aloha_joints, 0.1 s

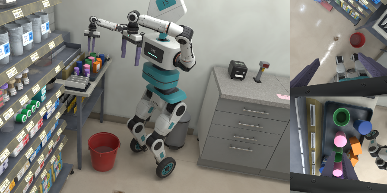R joints 103 105 -87 83 -83 100 -66, 294 -636 164, 16 16 -97, -71 70 0, 22. L joints 143 20 -114 80 -42 98 -128, 428 107 381, 0 0 -100, 0 -100 0, 128. Torso joints 326. Base. Camera 1307 1252 952, -59 -64 -49, -78 62 12
[2.493, 0.353, -1.990, 1.390, -0.734, 1.711, -2.232, 1.00, 1.793, 1.824, -1.510, 1.440, -1.450, 1.745, -1.147, 0.17, 0.326, 0.000, 0.000, 0.000]

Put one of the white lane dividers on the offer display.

[2.493, 0.353, -1.990, 1.390, -0.734, 1.711, -2.232, 1.00, 1.766, 1.767, -1.506, 1.501, -1.467, 1.767, -1.174, 0.17, 0.326, 0.000, 0.000, 0.000]
